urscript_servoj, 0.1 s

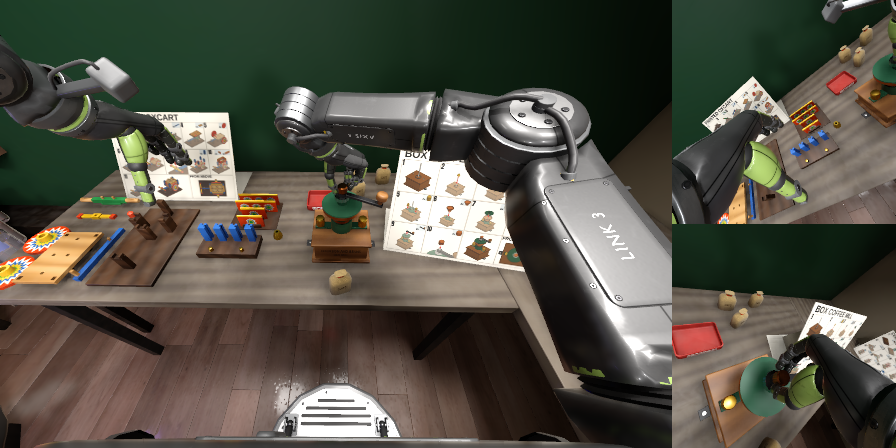R joints 107 1 -101 73 -103 104 -61, 547 -11 222, 1 1 -100, 60 -80 0, 22, tips 16 28 124, 24 64 125, 6 65 125, -10 40 62, -21 39 56. L joints 99 69 -63 118 82 -95 46, 431 300 328, 0 0 -100, -100 0 0, 96, tips 15 12 123, 21 -106 124, 4 -106 125, -13 -107 122, -28 -104 102. Torso joints 369. Base. Head 0 47. Camera 103 3 558, 69 0 -73, 0 -100 0
servoj([1.8654, 0.0221, -1.7651, 1.2677, -1.7935, 1.8134, -1.0601]) # right
rq_move(196) # right
set_thumb([0.016, 0.028, 0.124]) # right
set_index([0.024, 0.064, 0.125]) # right
set_middle([0.006, 0.065, 0.125]) # right
set_ring([-0.010, 0.040, 0.062]) # right
set_little([-0.021, 0.039, 0.056]) # right
servoj([1.7253, 1.2074, -1.0965, 2.0635, 1.4258, -1.6614, 0.8087]) # left
rq_move(0) # left
set_thumb([0.015, 0.012, 0.123]) # left
set_index([0.021, -0.106, 0.124]) # left
set_middle([0.004, -0.106, 0.125]) # left
set_ring([-0.013, -0.107, 0.122]) # left
set_little([-0.028, -0.104, 0.102]) # left
set_torso([0.369])
set_base([0.000, 0.000, 0.0000])
set_head([0.0044, 0.8127])

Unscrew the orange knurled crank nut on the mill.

servoj([1.8329, -0.1416, -1.7965, 0.9281, -1.6640, 1.9924, -0.8179]) # right
rq_move(211) # right
set_thumb([0.015, 0.030, 0.124]) # right
set_index([0.024, 0.062, 0.125]) # right
set_middle([0.006, 0.063, 0.125]) # right
set_ring([-0.010, 0.040, 0.066]) # right
set_little([-0.021, 0.039, 0.060]) # right
servoj([1.7267, 1.2058, -1.0961, 2.0633, 1.4265, -1.6625, 0.8099]) # left
set_base([0.000, 0.000, 0.0002])
